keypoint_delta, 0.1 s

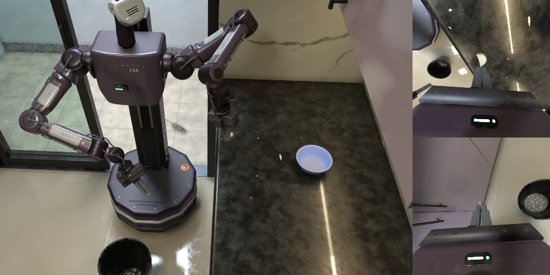R -260 1421 1009, 58 74 -35, -82 50 -29, 3. L 83 1169 1089, 18 96 -20, 82 -26 -51, 0. Camera 2140, 0 73 68, 100 0 0

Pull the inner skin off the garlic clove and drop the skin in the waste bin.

R482540487482514493472512491 L500500500504499498496501502
